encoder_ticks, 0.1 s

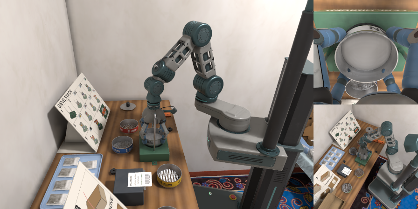R joints 32 -69 14 129 0 37 -23, 437 93 886, 0 0 -100, 49 87 0, 96, tips 0 -57 157, 59 0 158, 0 59 158, -57 0 157. Torso joints 592. Base. Camera 264 956 1529, 16 -87 -47, -98 -19 2
2412,1258,2205,3518,2048,2470,1787,96,0,-57,157,59,0,158,0,59,158,-57,0,157,592,0,0,2048

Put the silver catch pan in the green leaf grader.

2411,1259,2216,3521,2048,2456,1787,81,0,-34,153,23,1,149,3,23,149,-23,1,149,592,0,0,2048
